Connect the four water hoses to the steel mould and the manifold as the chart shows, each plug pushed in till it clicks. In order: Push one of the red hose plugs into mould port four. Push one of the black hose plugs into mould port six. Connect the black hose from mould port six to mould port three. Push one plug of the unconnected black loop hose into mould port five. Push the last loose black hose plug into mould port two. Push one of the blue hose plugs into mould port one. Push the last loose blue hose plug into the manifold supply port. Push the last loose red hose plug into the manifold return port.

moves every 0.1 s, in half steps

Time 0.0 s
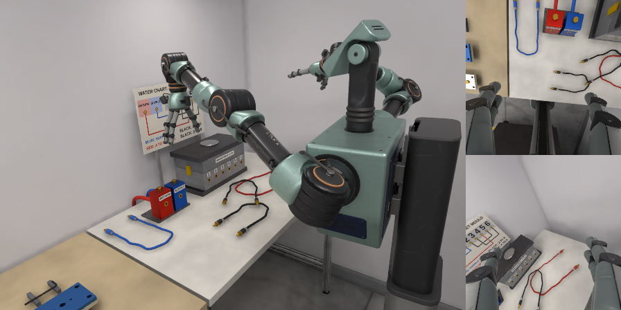C521 R578551581473543586593534513126t500425646i512574647m488574647e661566546 L456581508500600500555500584126t500575645i512426647m488426647e501549447

R501498497 L501498494
hold
hold
L503500493
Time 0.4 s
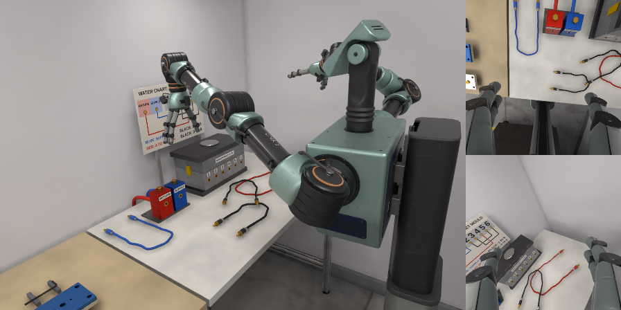C521 R578551582473543586593534513126t500425646i512574647m488574647e661566546 L456581508500600500555500584126t500575645i512426647m488426647e500550448

R501496494
hold
hold
hold
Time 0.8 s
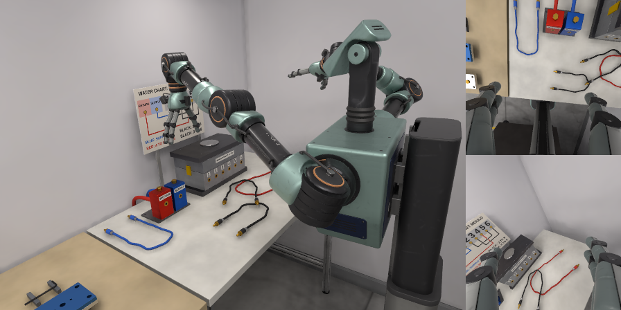C521 R578551581473543586593534513126t500425646i512574647m488574647e662565545 L456581508500600500555500584126t500575645i512426647m488426647e501549447

hold
hold
hold
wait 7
R500496500499500503500t500501500i500499500m500499500 L502500496501502502500t500499500i500501500m500501500
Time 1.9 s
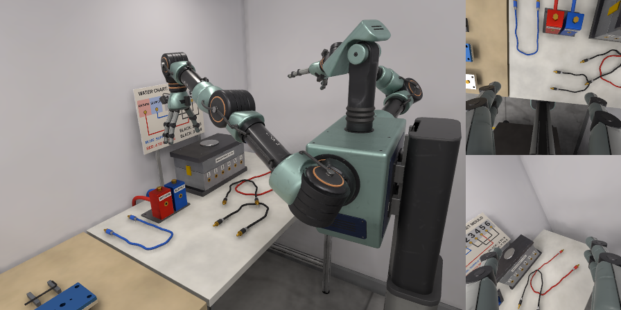C521 R578551582473543586593534513126t500425646i512574647m488574647e661565545 L456581508500600500555500584126t500575645i512426647m488426647e501549447

R492482529490498514500t500509500i500491500m500491500 L494504502504510502500t500491500i500509500m500509500
R481466562479496526500t500512500i500488500m500488500 L484510508507518503500t500488500i500512500m500512500
R473454594475496538500t500511500i500489500m500489500 L473520513509528503500t500489500i500511500m500511500e475552509
R471444609475496547500t500508499i500490499m500490499 L469522515512534507500t500492500i500511500m500511500e476548506
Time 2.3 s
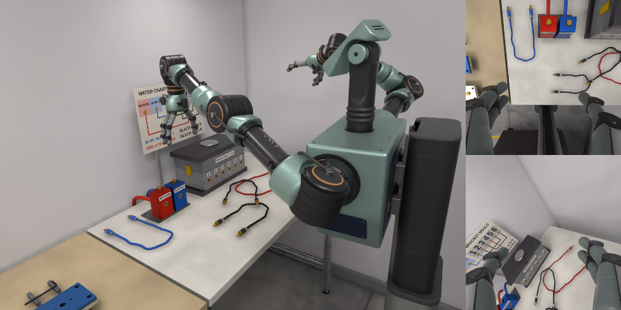C521 R574545594463548580586551509108t500437646i512562647m488562647e661562544 L453583511498600505565498576109t500564646i512438647m488438647e498554448

R475440623482496552500t500506500i500489500m500489500 L467522515513534508500t500494500i500511500m500511500e481540503
R481436629488498555500t500506500i500489500m500489500 L470520512513534508500t500494500i500511500m500511500e484532501
R484440634495498558500t500506500i500488500m500488500 L470522512512536511500t500494500i500511500m500511500
R486446637502498558500t500507500i500489496m500489496 L469524511510538512500t500493500i500511496m500511496
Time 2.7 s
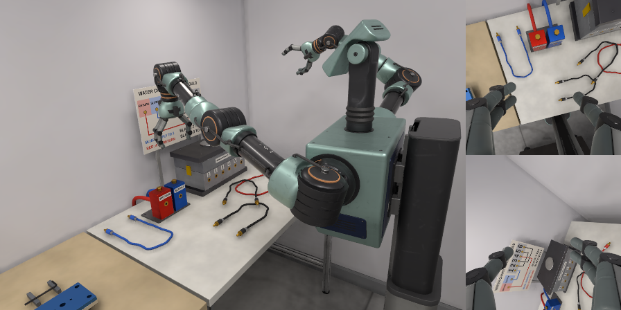C521 R569533622444538573559580503087t500444646i512549647m488549647e658555544 L445588515494599514583497556088t500556646i512451647m488451647e494562449

R486460637509498558500t500508500i500489491m500489491 L467526507509536513500t500492500i500511492m500511492
R489474631514500555500t500509500i500487485m500487485 L470524505509536513500t500492499i500513485m500513485
R491498618517502556500t500509496i500489488m500489488 L474528500508536512500t500491496i500512487m500512487
R492518605517502556500t500509493i500490493m500490493 L476528496505536511500t500491493i500511492m500511492
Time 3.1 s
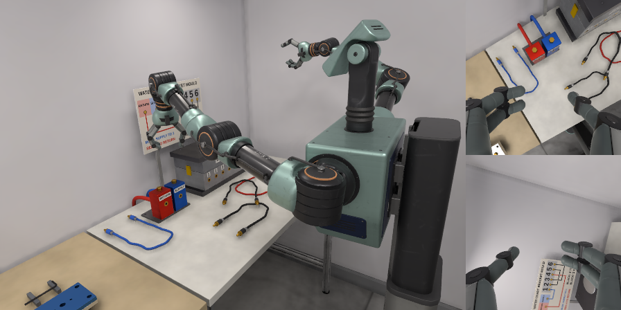C521 R567527647434512574528596509063t500453646i512533635m488533635e651556550 L439593517490597522594502535064t500547645i512466636m488466636e491572449

R497526573512502545500t500509489i500491497m500491497 L482522495502528511500t500491489i500509497m500509497
R504524543508504531500t500512487i500494499m500494499 L490514492502518506500t500488487i500505499m500505499
R504522521505504523500t500510491 L495510489500514504500t500490491i500504500m500504500
R503522515503502519500t500508495 L495508489500512504500t500492495i500502500m500502500
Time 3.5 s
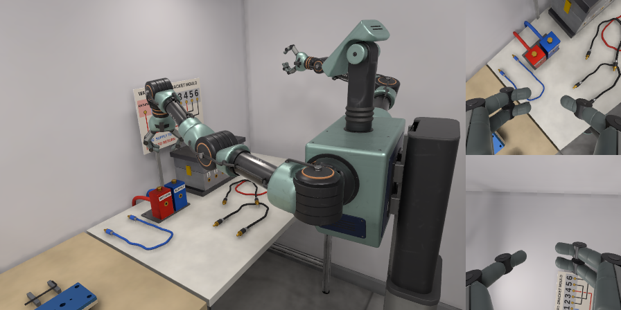C521 R566533663436486576498599516038t500469631i512524631m488524631e647563555 L435598517489596525599508515039t500531631i512476630m488476630e489578449

R500522514503500519500t500506498i500499500m500499500 L495510492500512504500t500494498
R504528517502502522500t500505500 L493512493500514504500t500495500
R508536516501504523500 L493514493500516507500
R513540513500506526500 L492514491500516507500
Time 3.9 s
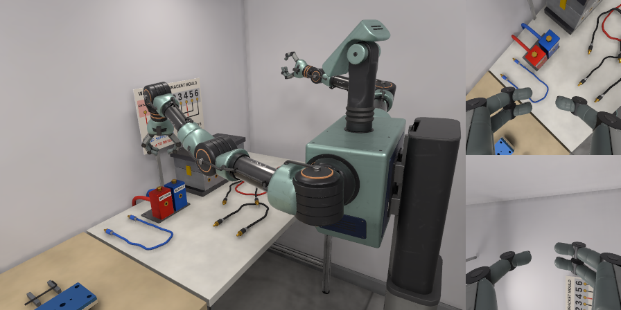C521 R566538667439476575484597518031t500475629i512523631m488523631e646568557 L433600516488596527599511507032t500526629i512477630m488477630e488582448

R514540510499506527500 L493516490500518507500t500499500
R517546508496506531500 L492518488500522507500
R526562507494508542500 L490526485499528510500
R536578508489510553500 L485530481499532513500
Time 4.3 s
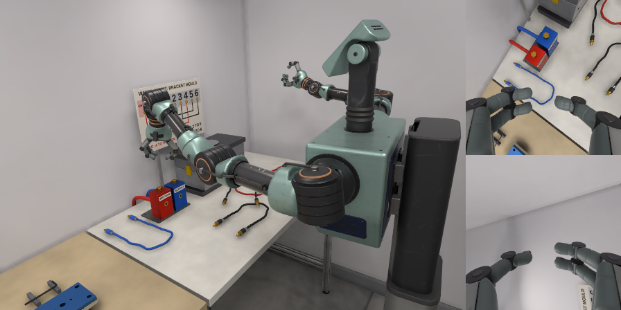C521 R570548671449465579464592517030t500476630i512523630m488523630e645577559 L431604515486595528598517491030t500524630i512477630m488477630e488589448

R541580504485512555500 L484534479498534516500
R545582500484512553500e500550500 L485536476498536516500
R549580495482514552500e498528501 L488536474498536516500
R551576491480516551500e503508498 L489534472496536517500
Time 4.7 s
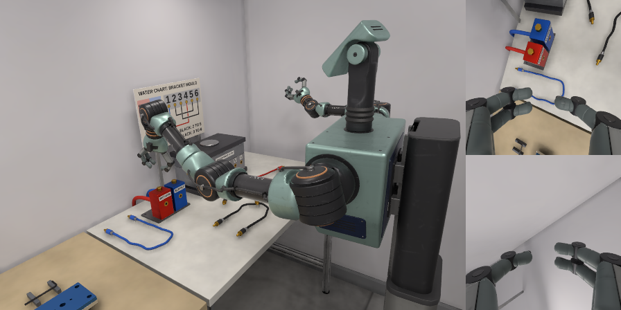C521 R580568673475459588429569512030t500476630i512523630m488523630e645587560 L428613510483593531589528464030t500524630i512477630m488477630e487600445

R552574488478516550500e501512502 L490536470495536518500
R551576486478516550500e502532496 L492538469494536516500
R550578485476516551500 L495536470494536516500
R546582482476518551500 L495536467494536516500
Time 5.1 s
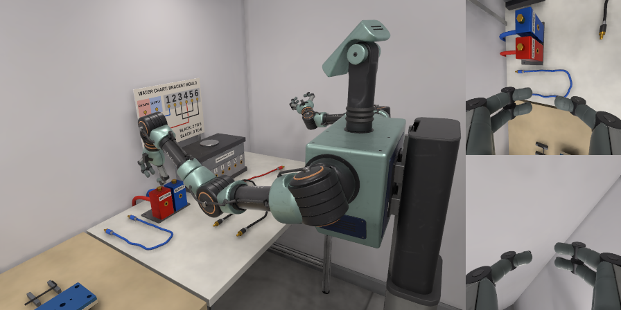C521 R590586672499469595409540512030t500476630i512523630m488523630e646591559 L425621505480593532572536440030t500524630i512477630m488477630e488610442

R538576478477518548500 L497532466494534516500
R531576475475516547500 L499532465492534517500
R528572473474516545500 L500532464490532518500
R525574469475518547500 L502534463490532518500
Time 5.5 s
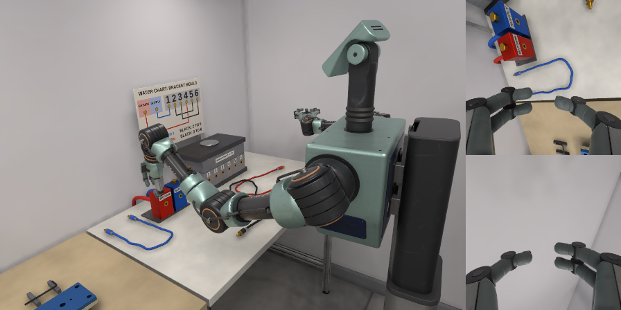C521 R597604668519490598402509520030t500476630i512523630m488523630e646598558 L425628498477592533549540423030t500524630i512477630m488477630e490620439

R520574465475520547500 L505532463491534515500
R514574462473520546500 L507532462489534516500
R506572458471520547500 L507532460489534516500
R501570454471520547500 L511532457488534518500
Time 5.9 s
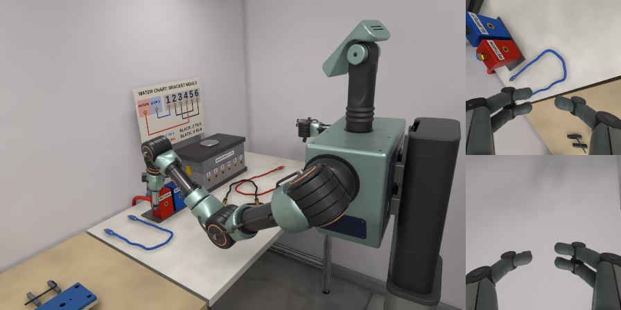C521 R600619662530514594407485533030t500476630i512523630m488523630e645604557 L426635491474591532526539412030t500524630i512477630m488477630e493630434

R495568451473520546500 L512528456486534516500
R488562448472520545500 L513528458486532516500
R480558444469522544500 L515528457486532516500
R475554440469522544500 L517528456486534516500
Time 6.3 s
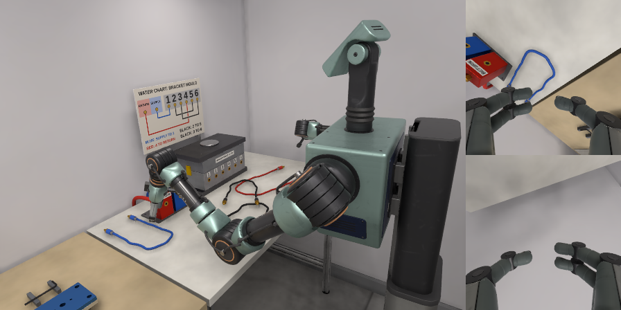C521 R598635652534544583422464551030t500476630i512523630m488523630e643608557 L428641483470590531499532405030t500524630i512477630m488477630e498639429

R470546436468522542500 L519524456485534514500
R465538432467524541500 L521524455484532515500
R461530432467522538500 L523522454484532515500
R457522430467522538500 L523522454484534513500
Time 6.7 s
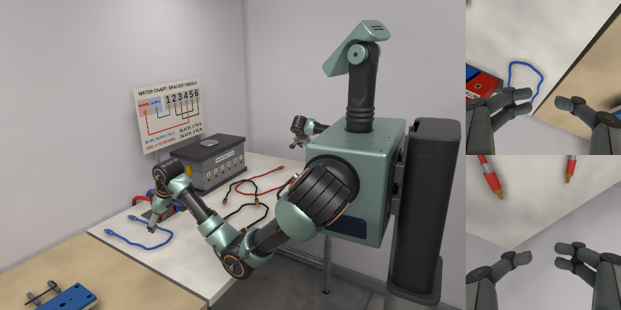C521 R589646636527574561448458574030t500476630i512523630m488523630e640611558 L433648472467590528469518407030t500524630i512477630m488477630e503646423

R454512425463522538500 L526522455484534513500
R453506423463522536500 L527520457483530511500
R458498432466518529500 L522514464485524510500
R470494450475512521500 L514506477490516507500
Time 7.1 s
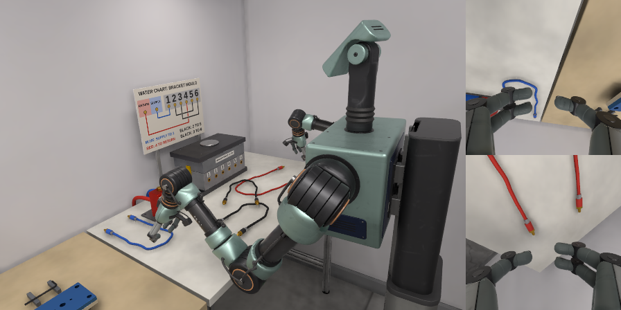C521 R579649621514592537470469590030t500476630i512523630m488523630e638611559 L438652464465590525448504415030t500524630i512477630m488477630e508652417

R485494474488506510500 L507502488
L501500494500502500500
L501500497
hold
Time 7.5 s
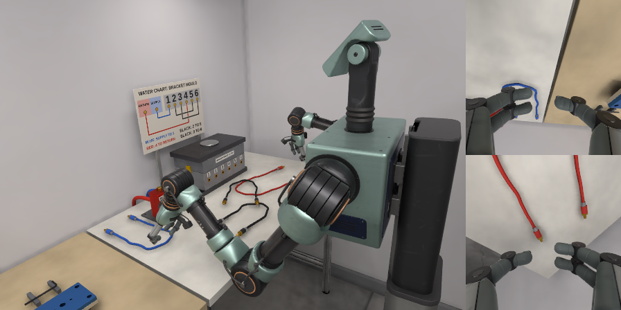C521 R577648617510595531474472593030t500476630i512523630m488523630e637611559 L438652463465590525445502417030t500524630i512477630m488477630e509653416

hold
hold
R504496495 L502496496
L501496494
hold
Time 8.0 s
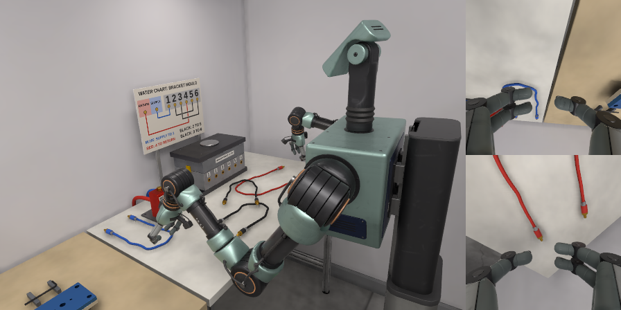C521 R577648617510594531474472592030t500476630i512523630m488523630e638610559 L439652462465590525445502416030t500524630i512477630m488477630e509653416

R502496496
hold
hold
R501492497 L501494497
